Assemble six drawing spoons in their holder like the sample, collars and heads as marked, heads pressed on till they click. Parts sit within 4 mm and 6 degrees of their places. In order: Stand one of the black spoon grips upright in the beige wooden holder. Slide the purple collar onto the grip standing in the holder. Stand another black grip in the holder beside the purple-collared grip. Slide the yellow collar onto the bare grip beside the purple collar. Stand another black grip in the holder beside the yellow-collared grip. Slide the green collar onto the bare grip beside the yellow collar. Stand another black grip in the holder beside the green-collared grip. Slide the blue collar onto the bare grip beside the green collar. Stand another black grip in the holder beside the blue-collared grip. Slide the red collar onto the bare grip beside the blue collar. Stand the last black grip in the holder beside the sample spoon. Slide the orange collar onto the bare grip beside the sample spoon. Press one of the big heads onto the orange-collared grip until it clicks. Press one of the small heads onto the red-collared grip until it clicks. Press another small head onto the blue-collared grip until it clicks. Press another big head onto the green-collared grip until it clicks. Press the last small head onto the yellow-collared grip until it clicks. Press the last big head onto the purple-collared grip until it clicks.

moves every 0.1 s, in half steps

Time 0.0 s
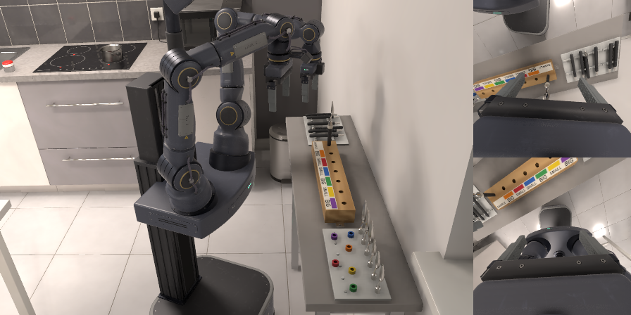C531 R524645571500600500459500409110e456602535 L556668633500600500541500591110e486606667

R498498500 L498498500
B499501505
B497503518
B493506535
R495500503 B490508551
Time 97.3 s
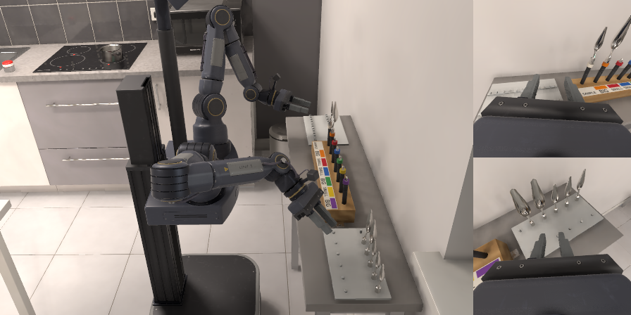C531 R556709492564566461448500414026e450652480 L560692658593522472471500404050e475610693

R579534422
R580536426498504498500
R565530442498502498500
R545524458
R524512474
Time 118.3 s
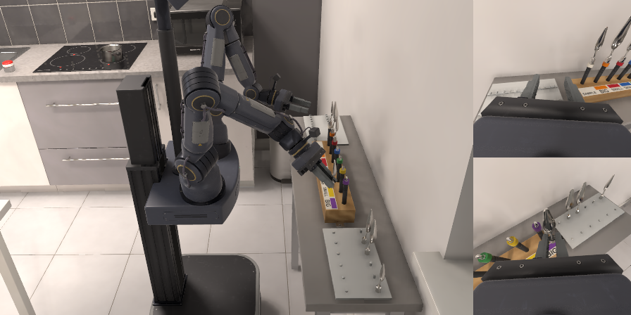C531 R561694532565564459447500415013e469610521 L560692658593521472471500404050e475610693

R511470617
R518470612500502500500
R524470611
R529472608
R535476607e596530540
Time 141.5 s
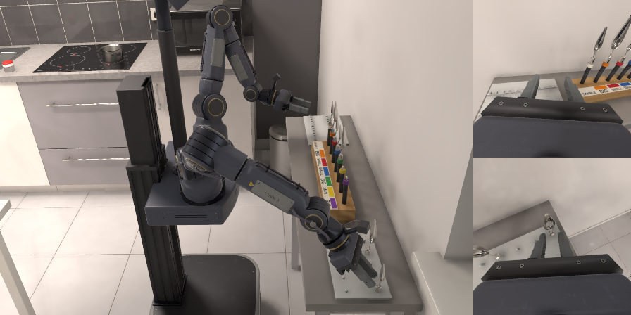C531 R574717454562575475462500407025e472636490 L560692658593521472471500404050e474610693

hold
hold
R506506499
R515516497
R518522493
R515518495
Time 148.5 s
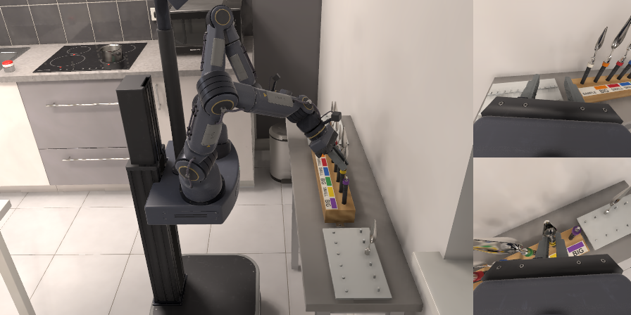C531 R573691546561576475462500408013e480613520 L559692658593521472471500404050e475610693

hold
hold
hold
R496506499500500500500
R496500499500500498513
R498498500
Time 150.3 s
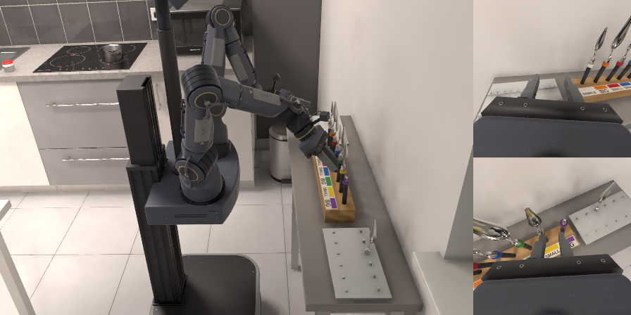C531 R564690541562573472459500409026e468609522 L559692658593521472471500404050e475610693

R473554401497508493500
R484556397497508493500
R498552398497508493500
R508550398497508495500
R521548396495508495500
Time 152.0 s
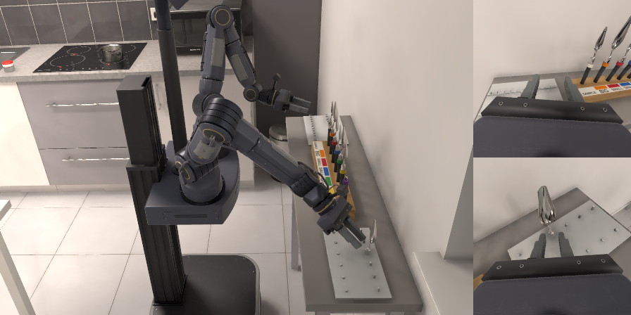C531 R574717489565564459447500415026e481624504 L560692658593521472471500404050e475610693

R500498502
R500498502
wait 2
R507508497
R516516491
R518518489
R516516489
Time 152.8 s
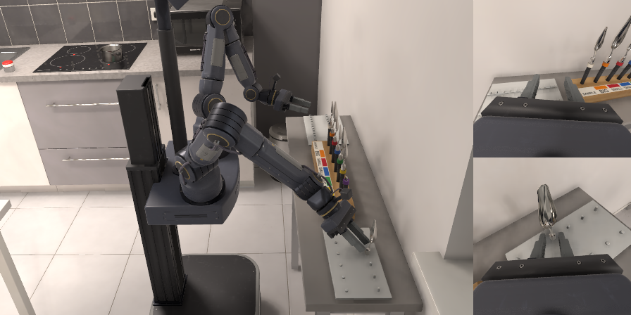C531 R577720488565564459447500415026e484627502 L560692658593522472471500404050e475610693

R512512492
R509510494
hold
hold
hold
R498498500500500500475
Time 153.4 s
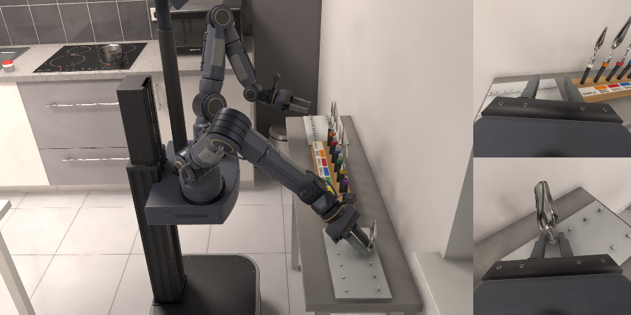C531 R580723486565564459447500415026e487630501 L560692658593521472471500404050e475610693

hold
hold
hold
hold
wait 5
R496498501
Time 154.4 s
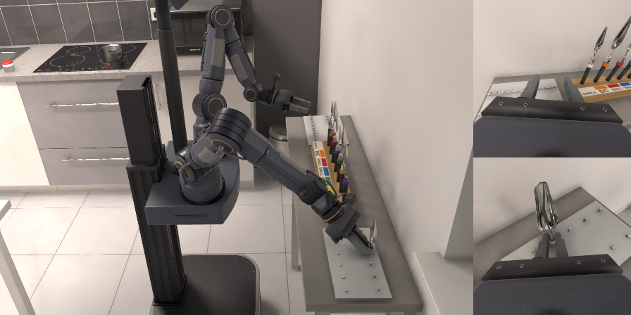C531 R580723486565564459447500415013e487630501 L560692658593521472471500404050e475610693

hold
hold
hold
R498480500
R498460502
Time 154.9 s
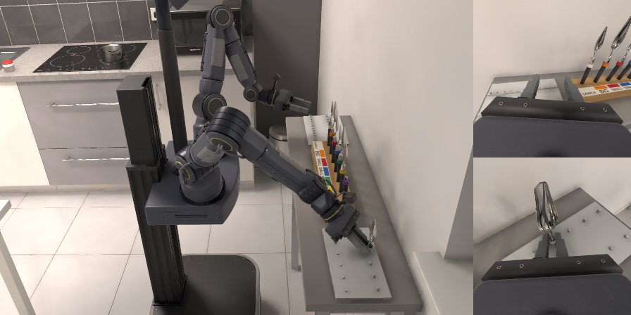C531 R579722486565564459447500415013e486629501 L560692658593522472471500404050e475610693

R497440514
R494432529500500498500
R489426553
R485424574500500498500
R484430589498500498500
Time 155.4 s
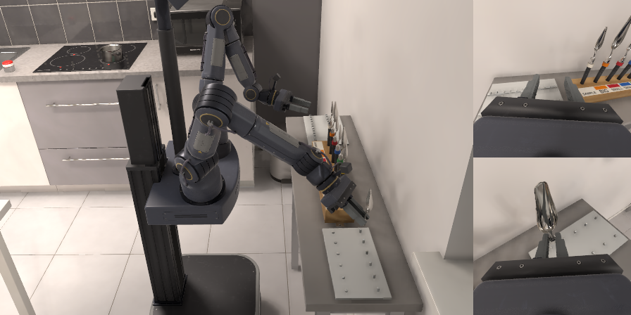C531 R578704496566563459447501415013e479618511 L560692658593521472471500404050e475610693

R483438594499502496500
R482444598
R482444600500500498500
R483448594500500498500
R484450591
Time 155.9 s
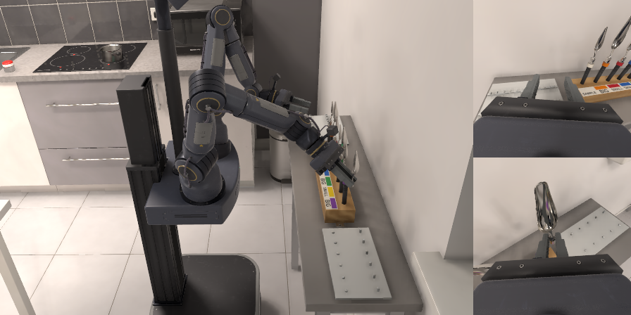C531 R573688524567561459446502416013e473611520 L560692658593521472471500404050e475610693

R487472565500500498500
R492492539
R497500516500500498500
R497500504
hold
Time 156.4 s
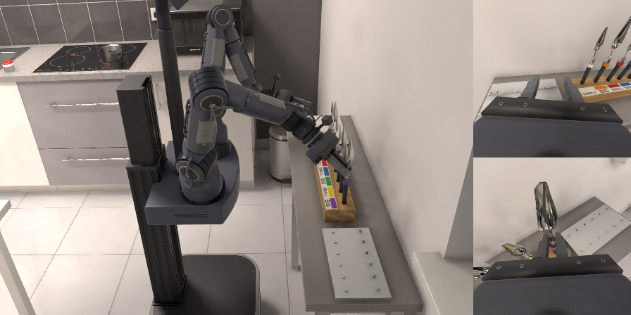C531 R572686531568561458446502416013e474610522 L560692658593522472471500404050e475610693

R498498500
hold
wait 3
R498506502
R498512502
R498512502498500500500
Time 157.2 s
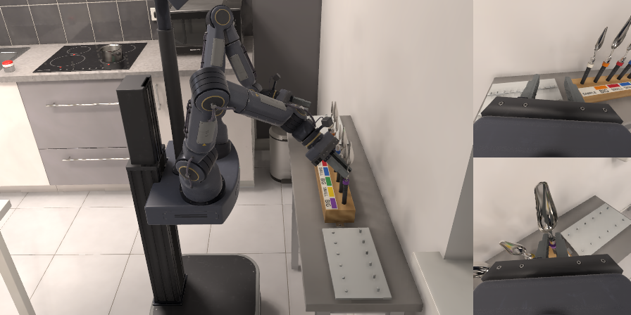C531 R572688532568561459446503416013e475611521 L560692658593521472471500404050e475610693

R498510500
hold
hold
hold
R498516498502500502500
R498528498503500505500
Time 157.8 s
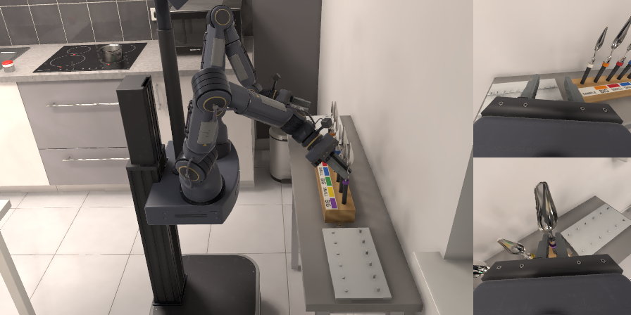C531 R572688532568560458446502416013e476611521 L560692658593521472471500404050e475610693

R496528497
hold
hold
hold
R497524495505500507500
R497528495
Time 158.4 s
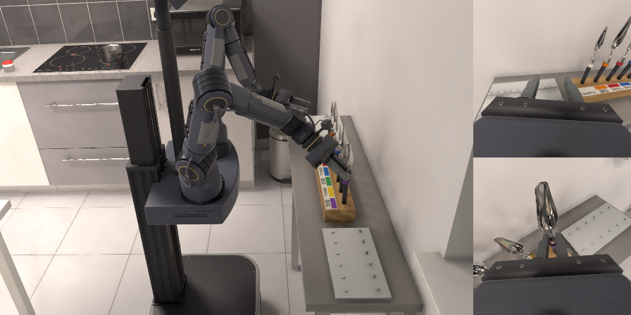C531 R572690532568560458446502416013e477612521 L559692658593521472471500404050e475610693

R497530495504500509500
R496532497
R499530496
hold
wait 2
R494516499504500503500
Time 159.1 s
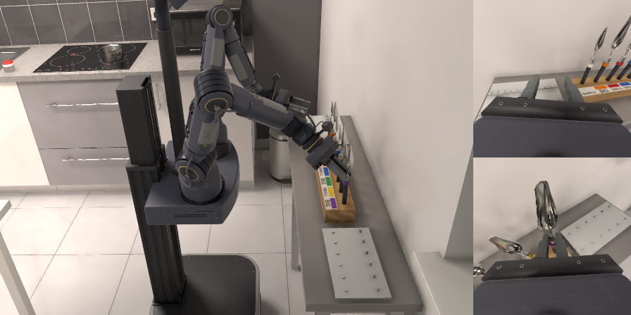C531 R572691531568561459447502415013e478612520 L559692658593521472471500404050e475610693

R492510500502500498500
R492504500501500496500
R494500501501500496500
R498498500500500500500
R504500501501500504513
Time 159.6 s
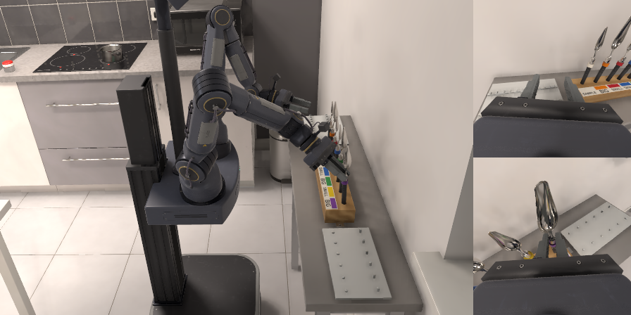C531 R571691532570559458447503415013e476611521 L560692658593521472471500404050e475610693

hold
hold
hold
hold
hold
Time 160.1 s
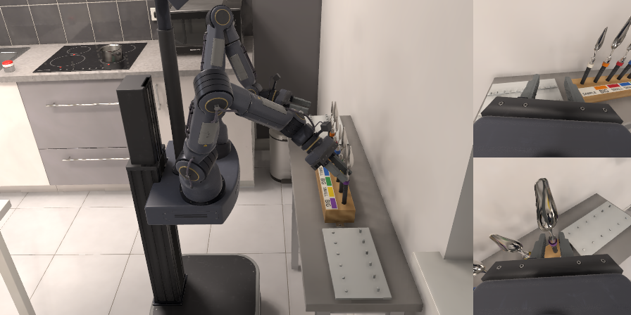C531 R571691532568560459447503415026e477612521 L560692658593521472471500404050e475610693

R498498500
hold
hold
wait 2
R496498501
R487490505
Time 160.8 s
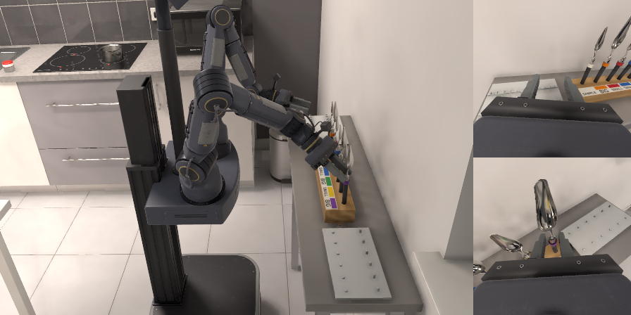C531 R571691532568560459447503416026e477612521 L560692658593521472471500404050e475610693

R477480514
R467474532
R461474553
R467478583
R477478602500498502500
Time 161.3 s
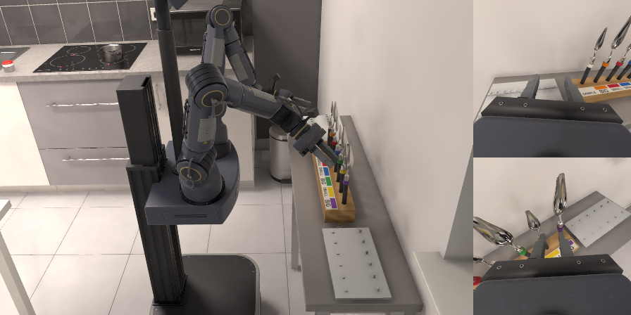C531 R563685546569560459447503415026e473609524 L559692658593521472471500404050e475610693

R491480615502488509500
R501480618505476517500e543510509
R511490615506470522500e552516506
R522500604506470520500e562520508
R528512575505476515500
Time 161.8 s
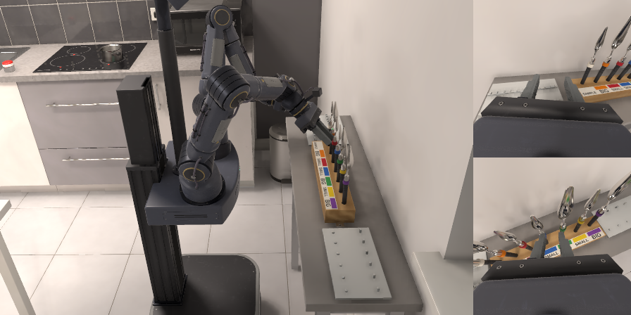C531 R566682575566572476466499406026e486612527 L560692658593521472471500404050e475610693

R524520542504482509500
R514516513503490505500
hold
hold
R498498500
R500500500
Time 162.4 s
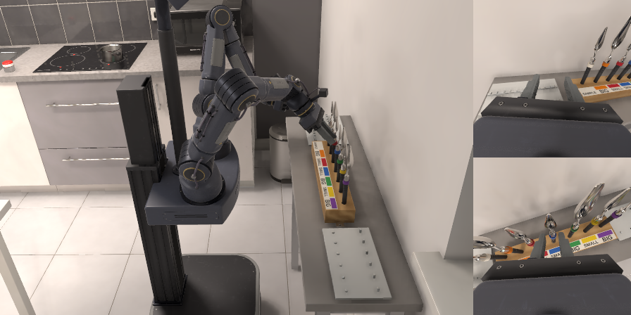C531 R569685578564574481472500404026e492615527 L559692658593521472471500404050e474610693

R507510497
R514518493
R518522491
R516518493
R513516497
